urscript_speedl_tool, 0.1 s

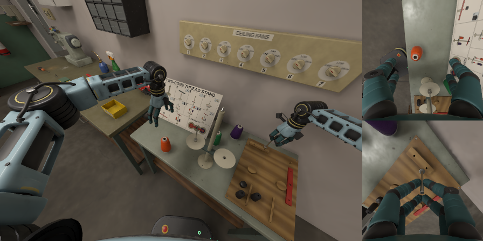R 494 534 344, 0 100 -1, 99 0 17, 1, tips 19 -9 131, 19 8 131, -19 5 130, -19 -7 130. L -97 426 426, 0 100 -1, 57 1 82, 103, tips 19 60 131, 19 -59 131, -19 -59 132, -19 59 131. Base. Camera 674, 0 74 68, 100 0 0

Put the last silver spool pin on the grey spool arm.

speedl(in_tool([-0.031, -0.193, -0.101, 0.03, 0.01, -0.14]), a=5) # right
rq_move(255) # right
set_thumb([0.000, 0.000, 0.000]) # right
set_index([0.000, 0.000, 0.000]) # right
set_middle([0.000, 0.000, 0.000]) # right
set_ring([0.000, 0.000, 0.000]) # right
speedl(in_tool([0.000, 0.000, 0.000, 0.00, 0.00, 0.00]), a=5) # left
rq_move(21) # left
set_thumb([0.000, 0.000, 0.000]) # left
set_index([0.000, 0.000, 0.000]) # left
set_middle([0.000, 0.000, 0.000]) # left
set_ring([0.000, 0.000, 0.000]) # left
set_base([0.000, 0.000, 0.00])
